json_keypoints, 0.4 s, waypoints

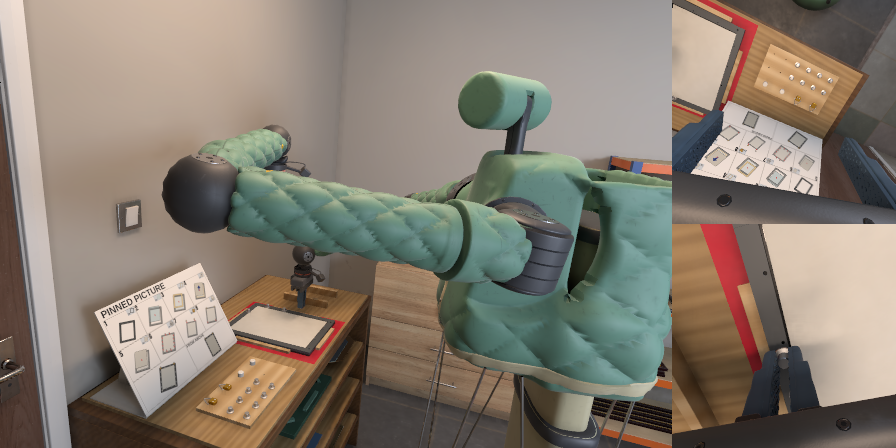R 628 -509 74, 0 0 -100, 20 98 0, 10. L 634 -97 511, 0 0 -100, 0 100 0, 110. Base. Camera 317 983 794, 13 -96 -25, -99 -15 6
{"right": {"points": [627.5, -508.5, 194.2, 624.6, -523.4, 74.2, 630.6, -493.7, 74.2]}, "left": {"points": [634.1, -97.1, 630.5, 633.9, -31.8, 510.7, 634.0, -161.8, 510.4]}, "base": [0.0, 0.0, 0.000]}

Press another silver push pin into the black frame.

{"right": {"points": [626.9, -509.1, 188.6, 625.1, -519.1, 68.6, 629.1, -499.5, 68.6]}, "left": {"points": [634.0, -97.3, 630.6, 633.6, -32.1, 510.8, 633.7, -162.1, 510.5]}}
